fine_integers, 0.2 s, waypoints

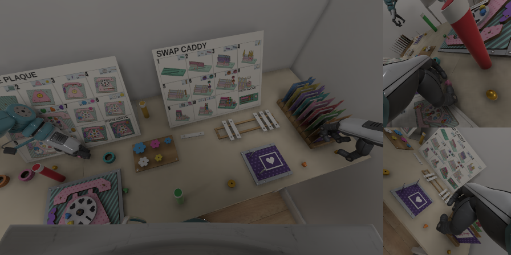R 339 -391 953, 0 1 -100, 87 50 0, 16, tips 17 25 107, 17 68 108, 6 44 74. L 385 415 780, 0 -1 -100, 22 98 -1, 14, tips 17 -27 106, 17 -67 108, 7 -43 74. Base. Head 0 57. Camera 125 0 1388, 54 0 -84, 0 -100 0
33914,-39131,95282,-15686,-27173,-101,1554,1709,2545,10689,1722,6819,10759,640,4378,7373,38525,41544,78001,-3425,-31223,122,1364,1738,-2661,10626,1745,-6704,10756,656,-4345,7382,0,0,0,-3,9989

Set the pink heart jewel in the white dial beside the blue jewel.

33915,-39131,95282,-15686,-27172,-101,1566,1706,2551,10687,1695,6872,10732,641,4380,7385,38522,41561,78010,-3422,-31223,116,635,1738,-3161,10626,1745,-6204,10756,658,-4331,7314,-6,9,0,-3,9985
